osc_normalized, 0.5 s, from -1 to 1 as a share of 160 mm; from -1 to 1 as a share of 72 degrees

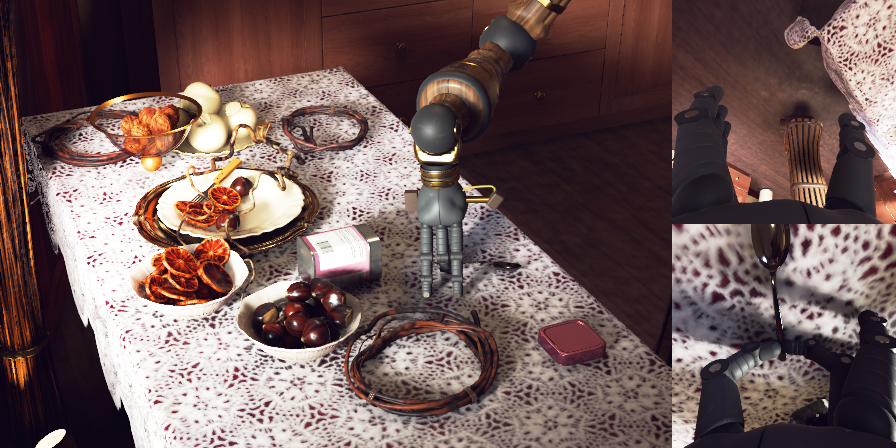R 447 -426 4, 4 12 -99, 97 24 6, 1, tips 0 -13 130, 23 86 141, 0 7 131, -23 94 137. L 700 236 195, 0 0 -100, 0 -100 0, 126, tips 0 76 145, 23 -74 147, 0 -74 147, -23 -74 147. Camera 1909 54 931, -79 -37 -48, -41 91 -2

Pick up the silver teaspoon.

[-0.001, 0.003, 0.000, 0.000, 0.000, 0.001, 1.00, 0.000, 0.000, 0.000, 0.000, 0.000, 0.000, 0.000, 0.000, 0.000, 0.000, 0.000, 0.000, -0.007, 0.006, 0.000, 0.000, 0.000, 0.001, -1.00, 0.000, 0.000, 0.000, 0.000, 0.000, 0.000, 0.000, 0.000, 0.000, 0.000, 0.000, 0.000]
